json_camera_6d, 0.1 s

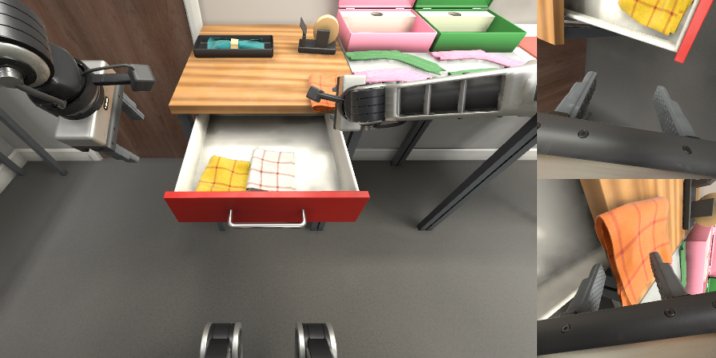R 172 -192 604, -1 -31 95, 0 -95 -31, 56. L -238 -76 415, 0 22 98, 1 98 -22, 70. Base. Head 0 52. Camera 1172, 0 -62 -79
{"right": {"position": [0.172, -0.192, 0.604], "rotation": [-1.000, 0.005, -0.008, -0.002, -0.951, -0.310], "gripper": 0.056}, "left": {"position": [-0.238, -0.076, 0.415], "rotation": [1.000, -0.007, 0.005, 0.008, 0.975, -0.222], "gripper": 0.070}, "base": [0.000, 0.000, 0.000], "head": [0.000, 0.908]}

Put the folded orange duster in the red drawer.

{"right": {"position": [0.172, -0.192, 0.604], "rotation": [-1.000, 0.005, -0.008, -0.002, -0.951, -0.311], "gripper": 0.048}, "left": {"position": [-0.237, -0.076, 0.416], "rotation": [1.000, -0.007, 0.005, 0.008, 0.975, -0.222], "gripper": 0.070}, "base": [0.000, 0.000, 0.000], "head": [0.000, 0.908]}
